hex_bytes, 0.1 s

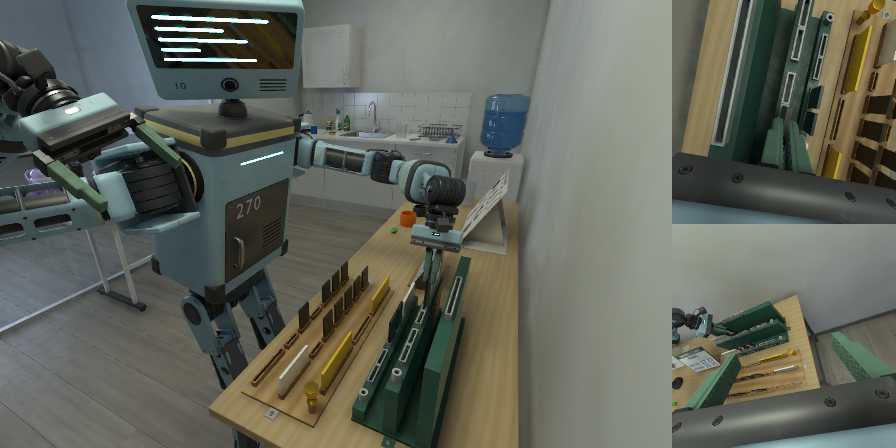R -269 113 440, 74 64 -17, -42 26 -87, 110. L 221 426 687, -16 94 -30, -89 0 45, 5. Base. Camera 632, 0 38 92, 100 1 0

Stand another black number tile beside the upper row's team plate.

8008008008008008000007F47FE81E800800800FFF800800800
